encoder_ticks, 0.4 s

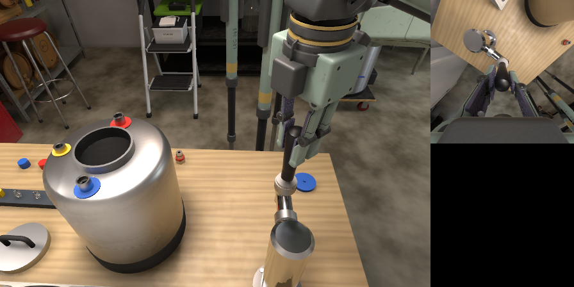R joints 10 108 69 81 74 113 166, 542 -422 284, 0 0 -100, -99 -11 0, 25. Torso joints 618. Base. Camera 744 -640 553, -66 31 -69, 46 89 -4
2163,3281,2834,2967,2886,3329,3935,25,618,0,0,2048

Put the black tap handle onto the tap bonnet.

2157,3297,2853,2965,2869,3312,3712,36,618,0,0,2048
